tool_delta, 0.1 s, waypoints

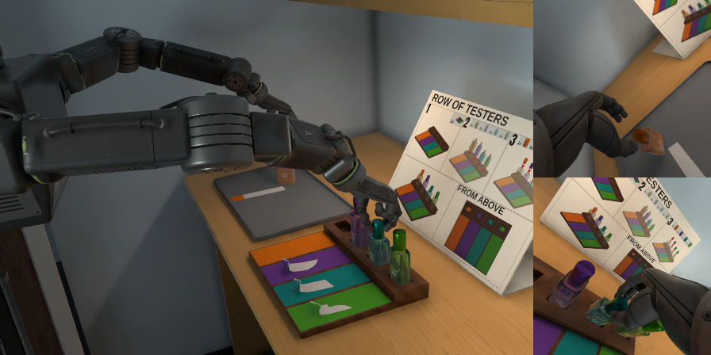R 155 499 891, 1 100 -3, 98 -1 18, 16, tips 13 25 104, 21 54 104, 6 53 105, -9 36 47, -18 35 43. L -11 453 1365, 0 100 0, -96 0 -29, 39, tips 13 -14 104, 20 -65 105, 5 -66 106, -8 -33 56, -18 -33 50. Base. Camera 604, -5 39 92, 99 12 0

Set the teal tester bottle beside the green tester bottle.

R500500501500501500485t500503499i499499500m500498499r501499501l501499501 L500499500500500505500t500500500i500500500m500500500r500500500l500500500 B500500500
